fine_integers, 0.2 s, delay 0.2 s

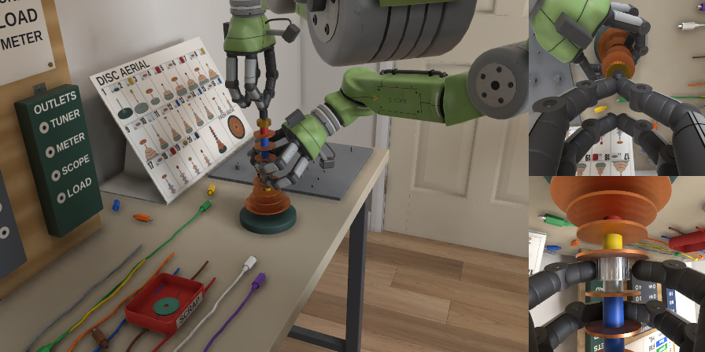R 596 -50 105, 31 80 -52, -93 36 0, 25, tips 18 -21 132, 18 20 131, -18 9 128, -18 -12 129. L 610 -64 242, 0 -1 -100, -33 94 -1, 0, tips 19 5 146, 18 -7 147, -18 -5 147, -18 6 146. Base. Camera -74 488 520, 69 -57 -44, -65 -76 -4
59599,-5013,10481,-12441,18120,6995,2492,1847,-2131,13189,1842,1961,13121,-1842,925,12799,-1842,-1225,12880,61009,-6377,24190,5241,-30955,191,0,1882,536,14599,1842,-673,14660,-1842,-531,14690,-1842,621,14649,0,0,0

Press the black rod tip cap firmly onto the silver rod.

59776,-5043,10459,-12420,18133,7010,1973,1829,-1804,13054,1842,1828,13122,-1842,1021,12693,-1842,-918,12678,60938,-6230,22746,5301,-30956,33,0,1859,-38,14432,1842,273,14294,-1842,364,14291,-1842,-270,14258,10,-12,0
